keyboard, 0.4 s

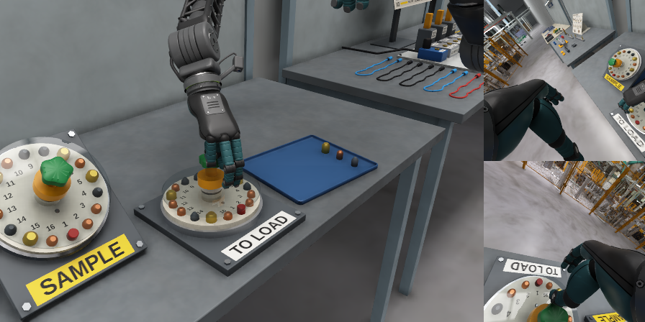R -28 378 682, 0 100 0, 36 -1 -93, 49, tips 23 21 123, 24 85 125, 6 85 125, -10 40 66. L 158 71 588, 0 100 0, 68 0 74, 96, tips 15 12 123, 21 -106 124, 4 -106 125, -13 -107 122. Base. Camera 507, 1 47 88, 100 -1 0

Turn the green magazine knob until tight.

R> a16 f1 w5 z12 thumb -8 -9 -1
